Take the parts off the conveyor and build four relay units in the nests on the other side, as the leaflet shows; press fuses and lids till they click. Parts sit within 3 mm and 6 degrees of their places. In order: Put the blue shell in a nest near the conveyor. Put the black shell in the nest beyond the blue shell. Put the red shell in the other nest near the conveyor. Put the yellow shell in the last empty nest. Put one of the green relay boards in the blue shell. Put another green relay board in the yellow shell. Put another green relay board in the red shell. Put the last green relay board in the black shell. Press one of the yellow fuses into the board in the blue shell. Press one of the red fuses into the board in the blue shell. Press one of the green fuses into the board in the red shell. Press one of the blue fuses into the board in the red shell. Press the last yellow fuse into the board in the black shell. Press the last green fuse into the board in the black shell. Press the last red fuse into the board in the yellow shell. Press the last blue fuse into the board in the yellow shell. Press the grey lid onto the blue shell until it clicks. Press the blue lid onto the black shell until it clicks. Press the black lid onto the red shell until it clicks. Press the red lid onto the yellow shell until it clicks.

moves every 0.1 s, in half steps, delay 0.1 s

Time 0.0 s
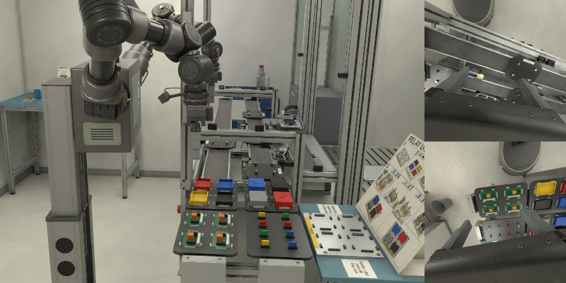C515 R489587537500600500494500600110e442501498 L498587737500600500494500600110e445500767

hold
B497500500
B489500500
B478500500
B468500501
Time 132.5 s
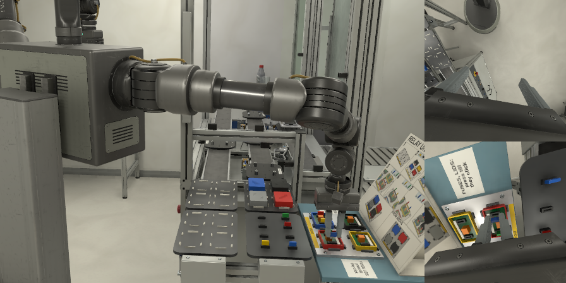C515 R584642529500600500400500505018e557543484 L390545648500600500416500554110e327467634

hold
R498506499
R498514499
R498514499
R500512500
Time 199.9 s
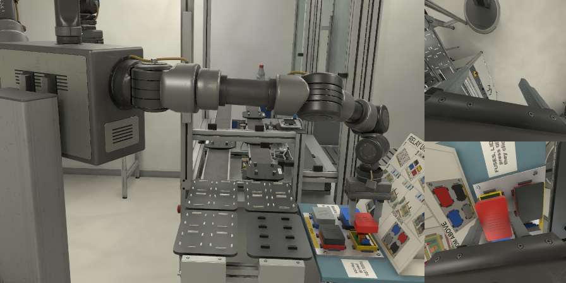C515 R606638535500600500400500505055e560543503 L390545648500600500416500554110e327467634

R501516498
R500506500
hold
hold
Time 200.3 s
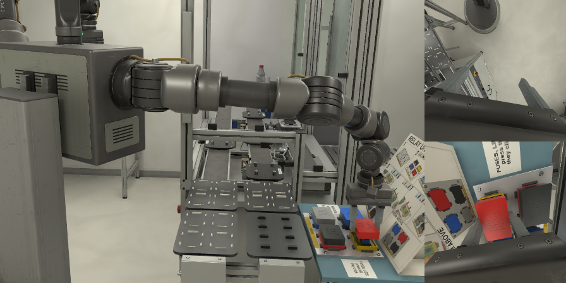C515 R607641535500600500400500505055e560545504 L390545649500600500416500554110e327467634

hold
R500510500
R500520500
R499522502
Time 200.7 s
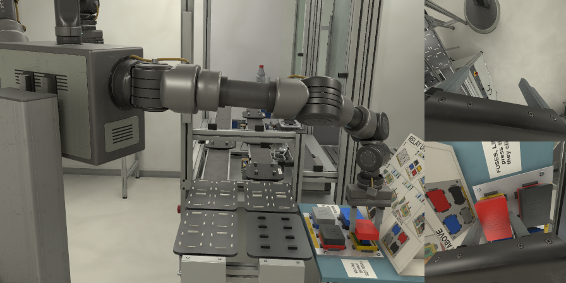C515 R607642534500600500400500505055e560546504 L390545648500600500416500554110e327467634

R499516502
R497512500
R500510500
R502514501
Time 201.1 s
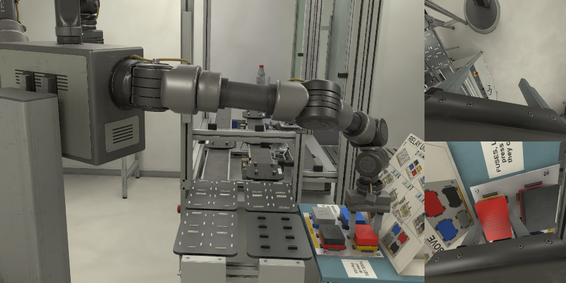C515 R606646534500600500400500505055e560548505 L390545649500600500416500554110e327467634

R503518500
R504528501
R506536499
R507536501
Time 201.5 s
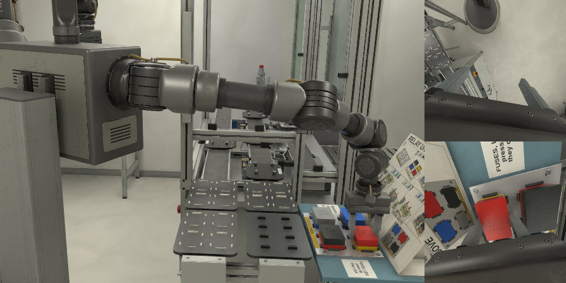C515 R606646535500600500400500505055e560549507 L389545648500600500416500554110e327467634

hold
hold
R504522498
R501510498
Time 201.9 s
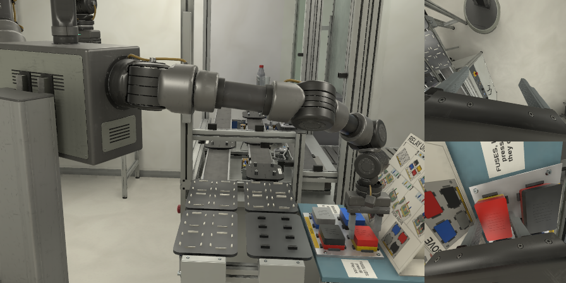C515 R607647535501600500400501505055e560550507 L388545648501600500416500554110e327467634

R500500500
R498494499
R497490497
hold
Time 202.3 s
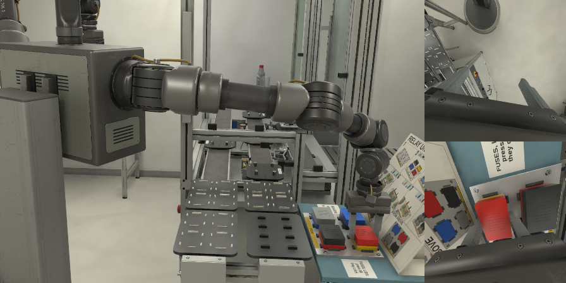C515 R607646535500600500400500505055e560549505 L391545648500600500416500554110e327467634

R497494500
hold
hold
hold
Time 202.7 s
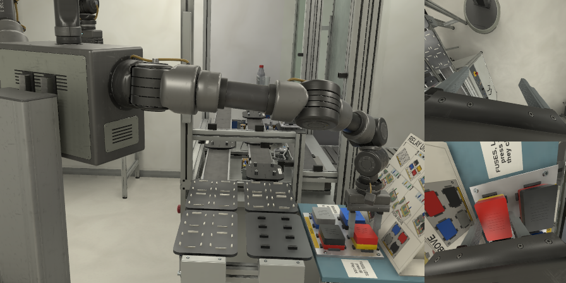C515 R606645534500600500400500505055e560548505 L390545649500600500416500554110e327467634

hold
hold
hold
R498506499
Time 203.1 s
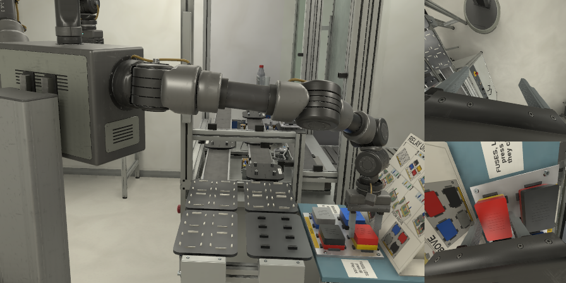C515 R606645534500600500400500505055e560548504 L390545648500600500416500554110e327467634

R500512500500500500511
hold
hold
hold
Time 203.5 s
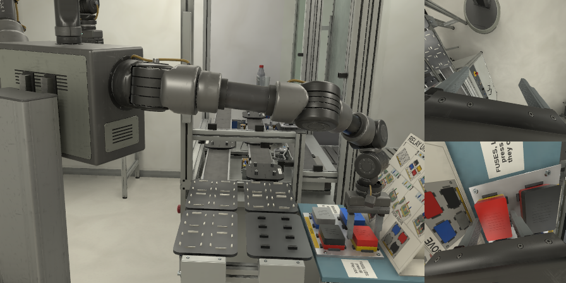C515 R606647534500600500400500505066e560549505 L390545648500600500416500554110e327467634

hold
R498488499
R498472499e502478491
R497446500e504464485
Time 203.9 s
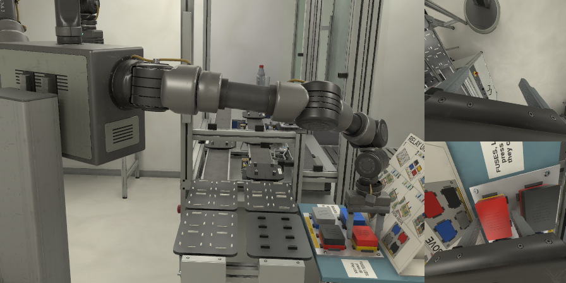C515 R606644534500600500400500505066e560547504 L390545649500600500416500554110e327467634

R491424505500500500513
R472416515
R454418524500500500521
R446430528
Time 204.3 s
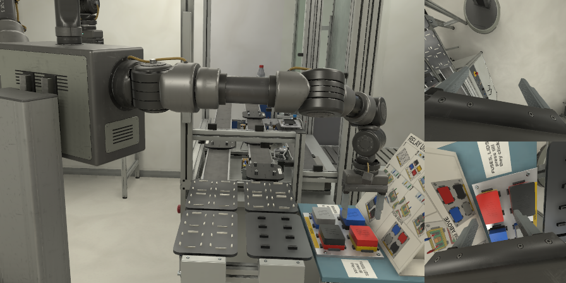C515 R602629537500600500400500505086e560540499 L390545648500600500416500554110e327467634

R446444528499500502507e496466483
R454458524e498472493
R465468520e498478496
R476480514
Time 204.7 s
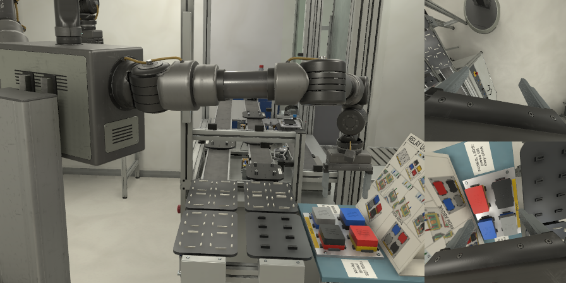C515 R592618542501600500400501505098e559534494 L390545649500600500416500554110e327467634

R485486508
hold
R497498500500500500503
hold
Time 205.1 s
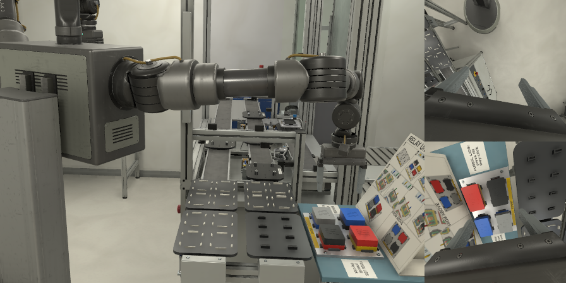C515 R589616543500600500400500505098e559532494 L390545648500600500416500554110e327467634

R500500500
hold
hold
hold
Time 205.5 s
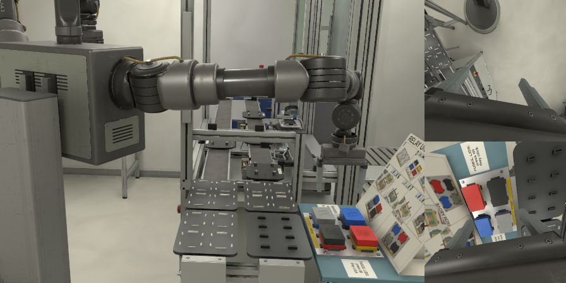C515 R589616543500600499400500505101e559532494 L390545649500600500416500554110e327467634

hold
hold
hold
hold
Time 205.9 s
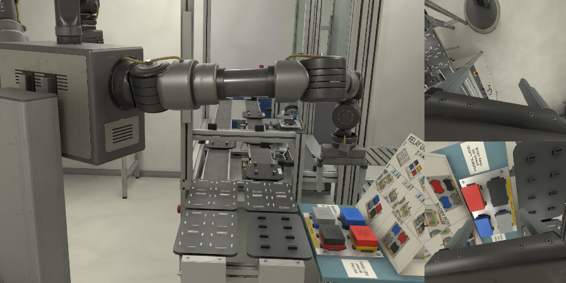C515 R589616543500600499400500505101e559532494 L390545648500600500416500554110e327467634

done
